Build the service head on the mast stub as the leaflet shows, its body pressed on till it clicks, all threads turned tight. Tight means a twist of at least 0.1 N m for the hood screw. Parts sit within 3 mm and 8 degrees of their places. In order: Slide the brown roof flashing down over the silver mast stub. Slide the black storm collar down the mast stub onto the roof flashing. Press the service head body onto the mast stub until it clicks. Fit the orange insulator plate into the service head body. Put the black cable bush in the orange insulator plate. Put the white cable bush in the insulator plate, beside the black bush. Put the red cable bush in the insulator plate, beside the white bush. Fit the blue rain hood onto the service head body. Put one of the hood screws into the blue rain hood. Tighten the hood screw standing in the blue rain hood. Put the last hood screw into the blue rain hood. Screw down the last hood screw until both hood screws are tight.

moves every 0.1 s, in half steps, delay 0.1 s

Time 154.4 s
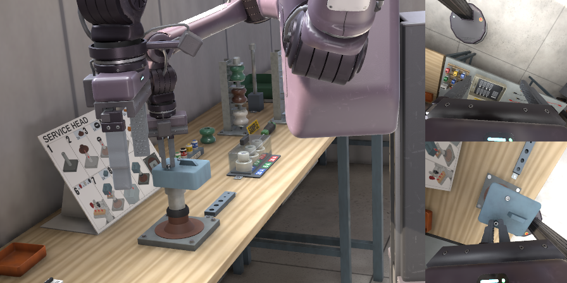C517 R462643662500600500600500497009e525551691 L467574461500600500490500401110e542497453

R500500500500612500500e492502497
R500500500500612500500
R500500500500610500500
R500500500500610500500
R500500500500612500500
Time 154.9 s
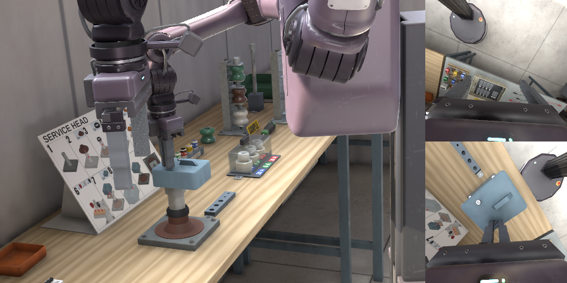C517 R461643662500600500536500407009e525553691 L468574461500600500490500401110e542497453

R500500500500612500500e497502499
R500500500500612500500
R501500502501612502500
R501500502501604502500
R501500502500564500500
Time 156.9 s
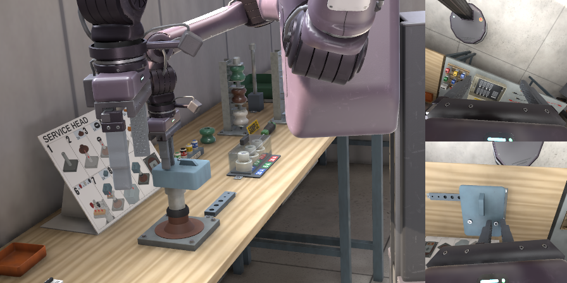C517 R461643662500600500482500402018e525553691 L467574461500600500490500401110e542497453

R503498501500384500500e495494498
R503498501500384500500
R502500499500384500500
R504500498500384500500
R502498499500384500500e496488500
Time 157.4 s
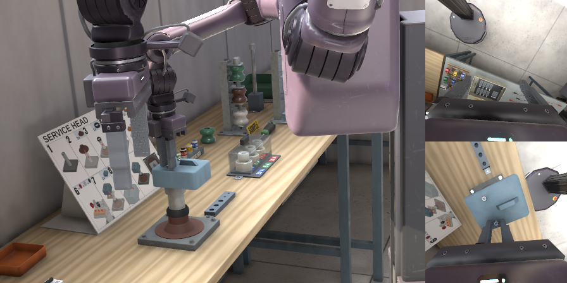C517 R461643662500600500586500449018e525552691 L468574461500600500490500401110e542496453

R503498501500384500500
R503498501500384500500
R504500500500382500500
R502500499500384500500
R502498499500384500500
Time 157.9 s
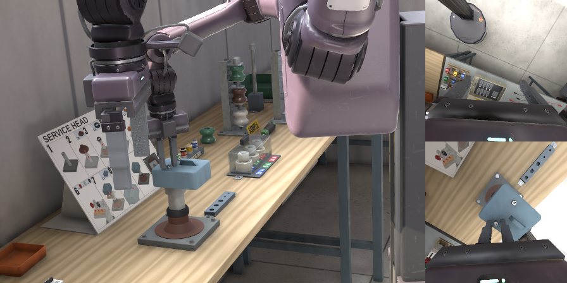C517 R462643662500600500589499545018e525551691 L467574461500600500490500401110e542497453

R502498499500384500500e497492499
R503498501498384501500
R502498499498384501500
R503500501500384500500e493492499
R502500499500384500500
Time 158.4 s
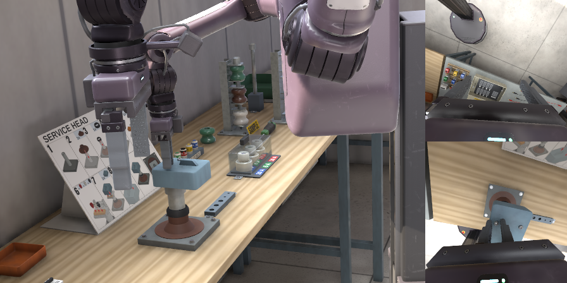C517 R462643662500600500489500599018e524549691 L468574461500600500490500401110e542497453

R502498499500384500500
R502498499500382500500
R502498499498382501500
R502498499498384501500e497490499
R503498501500386500500
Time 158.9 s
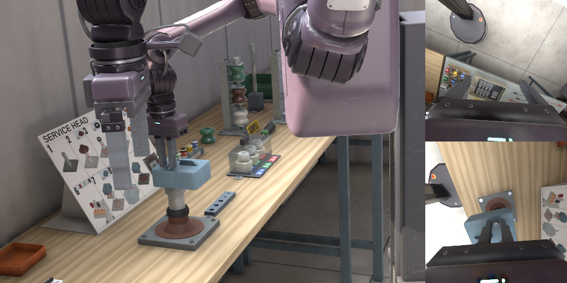C517 R462643662500600500406500534018e524547691 L467574461500600500490500401110e542497453

R502498499500392500500
R502500499500432500500
hold
R503498501500496500500
hold
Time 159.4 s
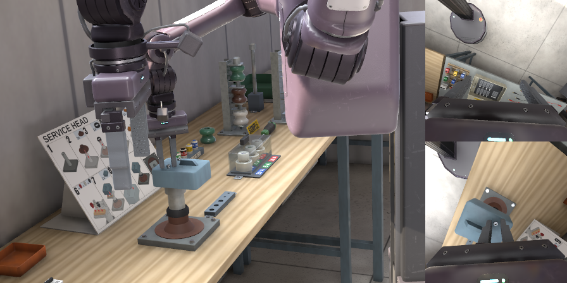C517 R461643662500600500401500483018e523547691 L467574461500600500490500401110e542497453

hold
R504500498500502500482
hold
hold
hold
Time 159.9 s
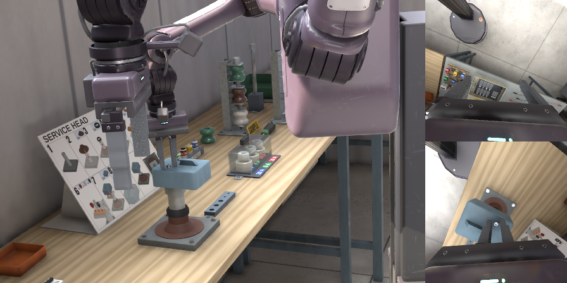C517 R462643662500600500401500483013e523547691 L467574461500600500490500401110e542497453

hold
hold
R503498501500508500500
R503498501500548500500
R503498501501592502500e500500500
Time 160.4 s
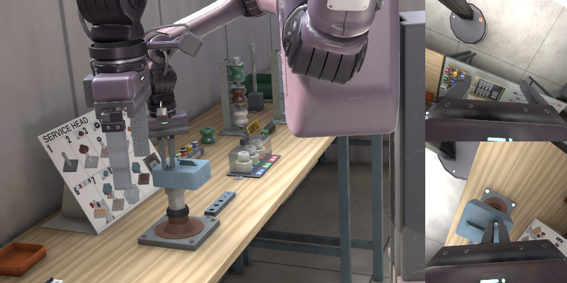C517 R462643662500600500400500490009e524547691 L467574461500600500490500401110e542497453

R503498501501612502500
R503498501500616500500
R503498501500616500500
R503498501500616500500
R503498501500616500500
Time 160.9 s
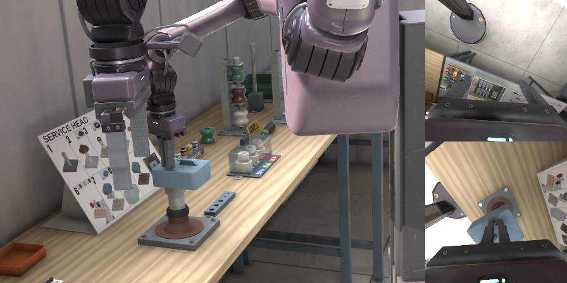C517 R461643662500600500452500588009e524549691 L467574461500600500490500401110e542496453

R503498501500618500500e496502500
R502498499500616500500
R502498499500616500500
R504498498500616500500
R504498498500616500500e495504498
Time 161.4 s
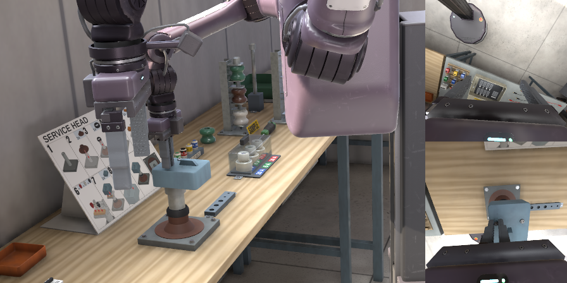C517 R461643662500600500558500582009e525550691 L467574461500600500490500401110e542497453

R504498498500616500500
R504498498500616500500
R504498498500616500500
R502498499500616500500e495504498
R502498499500616500500
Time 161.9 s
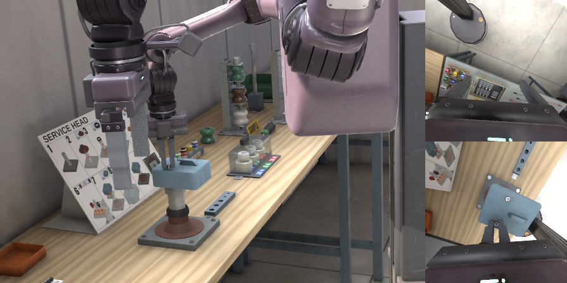C517 R462643662500600500600500496009e525551691 L467574461500600500490500401110e542496453

R502498499500616500500
R502498499500616500500e495504498
R502498499500616500500
R502498499500616500500
R502498499500618500500
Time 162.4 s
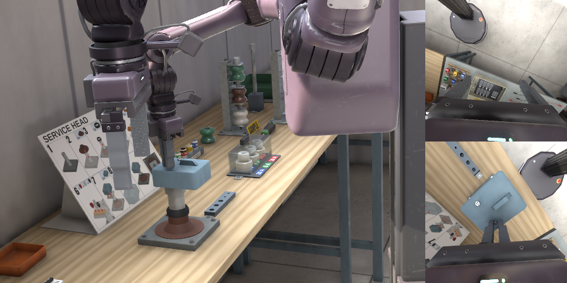C517 R462643662501600500531500405009e525553691 L467574461500600500490500401110e542496453

R502498499500616500500e497502499
R502498499500616500500
R502498499501616502500
R502498499501608502500
R502498499500568500500
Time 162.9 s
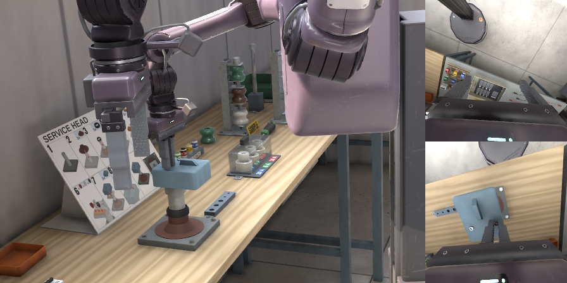C517 R462643662500600500430500428009e526554691 L467574461500600500490500401110e542496453

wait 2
R502498499500500500500
hold
R502498499500500500510
R502498499500500500509
hold
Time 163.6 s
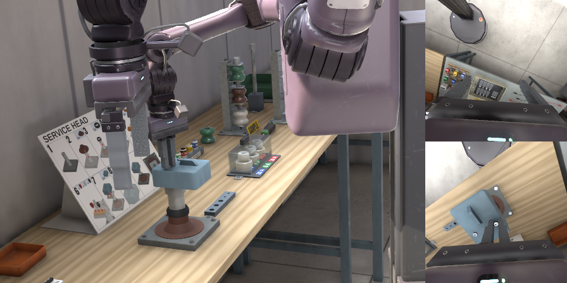C517 R462643662500600500423500436010e526555691 L467574461500600500490500401110e542496453

hold
R503500501500492500500
R503500501500450500500e496492500
R503498501500406500500
R502498499500388500500
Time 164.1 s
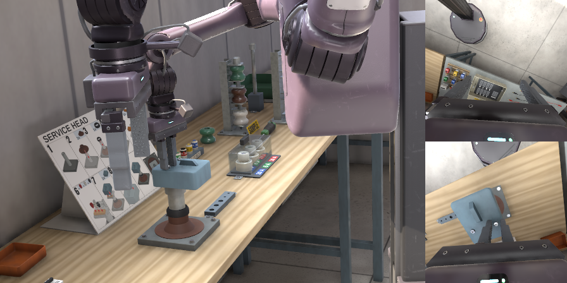C517 R461643662500600500452500412018e525553691 L468574461500600500490500401110e542497453

R504500498500386500500
R503500501500384500500
R503498501500384500500e496488500
R502498499500384500500
R502498499500384500500
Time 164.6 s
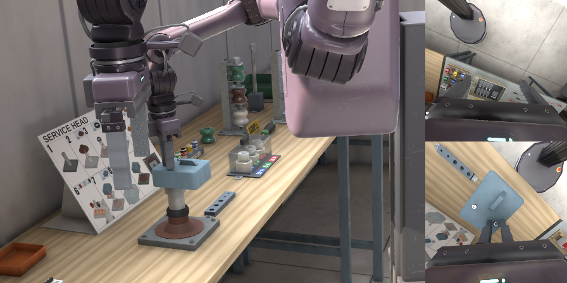C517 R462643662500600500547500412018e525552691 L467574461500600500490500401110e542497453

R503500501500384500500
R503498501500384500500
R503498501500384500500
R502498499500382500500e495494498
R502498499500382500500
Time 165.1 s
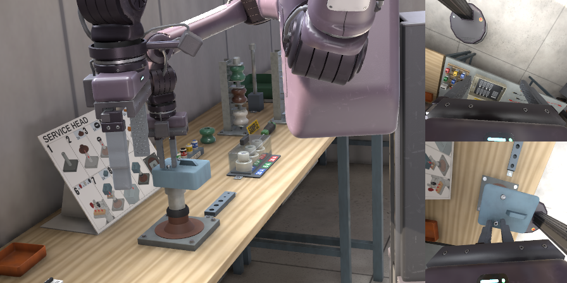C517 R462643662500600500599500514018e525551691 L467574461500600500490500401110e542497453

R502500499500384500500
R502500499500384500500e493492499
R502498499498384501500
R503498501498384501500
R503498501500384500500
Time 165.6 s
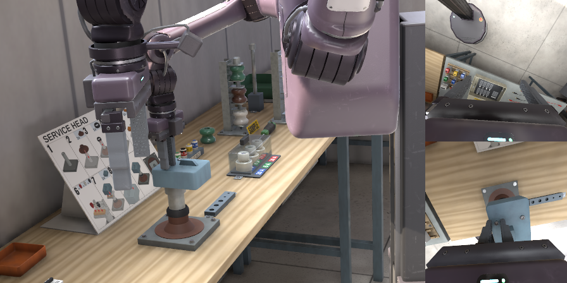C517 R462643662500600500532500595018e524549691 L467574461500600500490500401110e542497453

R502498499500384500500
R502498499500384500500e495490498
R502500499500384500500
R502498499500384500500
R504500500500384500500
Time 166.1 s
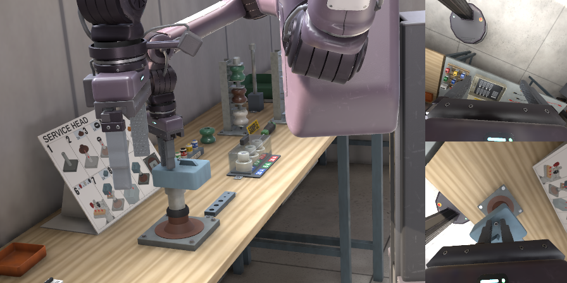C517 R461643662500600500438500579018e524548691 L467574461500600500490500401110e542497453

R503498501498382501500
R503498501500382500500e495488498
R502498499500392500500
R501498497500434500500
R502500499500478500500
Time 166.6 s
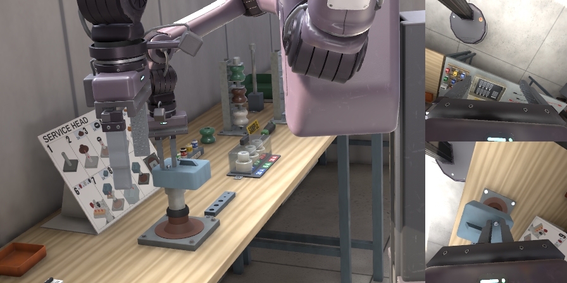C517 R461643662500600500401500484018e523546691 L468574461500600500490500401110e542497453

hold
hold
R504498500500500500482
hold
hold
hold
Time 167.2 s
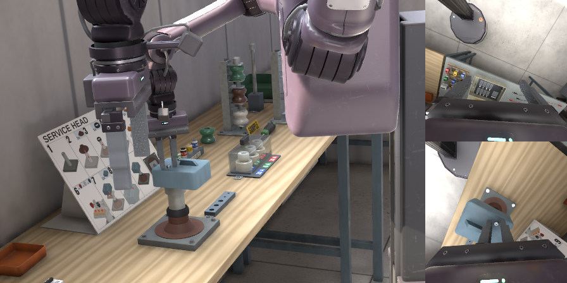C517 R462643662500600500402500482018e524546691 L468574461500600500490500401110e542497453

hold
hold
R503500501500508500500
R503500501500550500500
R503500501500594500500
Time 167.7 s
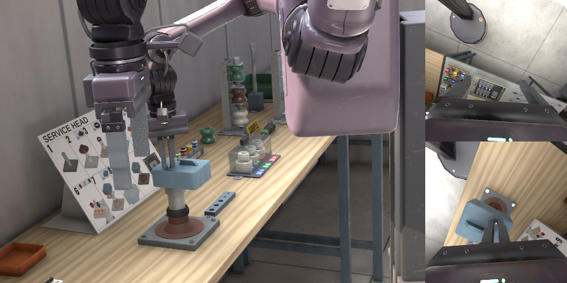C517 R462643662500600500400500499009e524547691 L468574461500600500490500401110e542497453

R503500501500612500500
R503500501500614500500e496504500
R503500501500616500500
R503500501501616502500
R503500501500616500500
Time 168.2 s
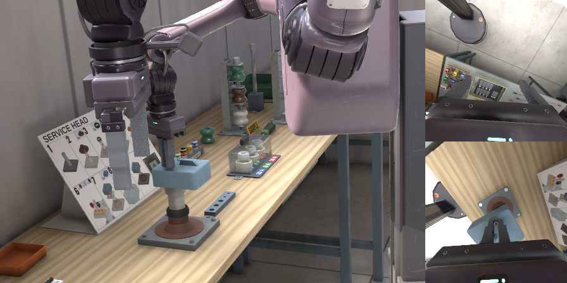C517 R461643662500600500443500582009e524548691 L467574461500600500490500401110e542496453

R503500501500616500500
R504500498500616500500e493502499
R504500498500616500500
R504500498500616500500
R504500498500616500500
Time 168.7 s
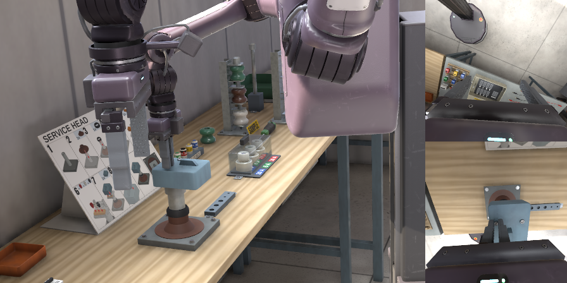C517 R461643662500600500557500582009e525550691 L467574461500600500490500401110e542497453

R504500498500616500500
R504500498500616500500e492504497
R504500498500616500500
R504500498500616500500
R504500498499616498500
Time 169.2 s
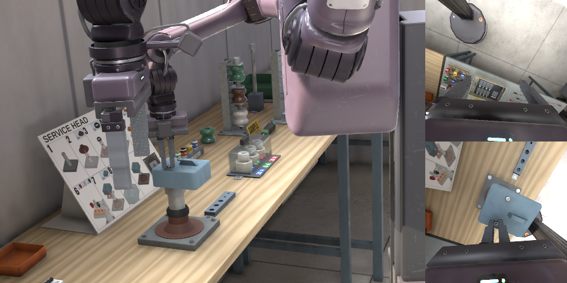C517 R462643662500600501600500497009e525551691 L467574461500600500490500401110e542496453

R502500499499616498500e495504498
R502500499500616500500
R502500499500616500500
R502500499500616500500e497504499
R502500499500616500500
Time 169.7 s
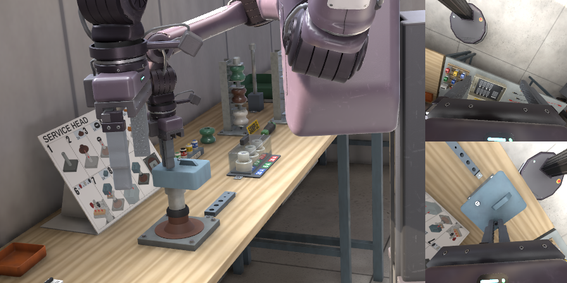C517 R462643662501600500542500409009e525553691 L468574461500600500490500401110e542496453

R502500499500616500500
R502500499500616500500
R502500499501616502500e497502499
R502500499501608502500
R502500499500568500500
